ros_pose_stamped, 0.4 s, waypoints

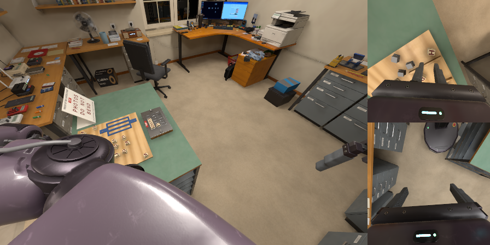R 386 -218 381, 0 0 -100, 0 100 0, 110. L -6 579 72, 1 0 -100, -47 88 0, 26. Base. Head 35 50. Camera 114 45 663, 53 37 -77, 57 -82 0
right_pose: {position: {x: 0.3859, y: -0.2178, z: 0.3805}, orientation: {x: -0.001, y: -1.000, z: 0.000, w: 0.000}}
right_gripper: {position: 0.1100}
left_pose: {position: {x: -0.0060, y: 0.5794, z: 0.0716}, orientation: {x: -0.243, y: 0.970, z: -0.001, w: 0.003}}
left_gripper: {position: 0.0260}
base: {forward: 0.0000, left: 0.0000, turn_left: 0.000}
head: {pan: 0.612, tilt: 0.873}

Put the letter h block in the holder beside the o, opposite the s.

right_pose: {position: {x: 0.3865, y: -0.2170, z: 0.3802}, orientation: {x: 0.000, y: -1.000, z: 0.000, w: 0.000}}
left_pose: {position: {x: -0.0343, y: 0.5714, z: 0.0547}, orientation: {x: -0.222, y: 0.975, z: 0.001, w: 0.002}}
head: {pan: 0.610, tilt: 0.873}
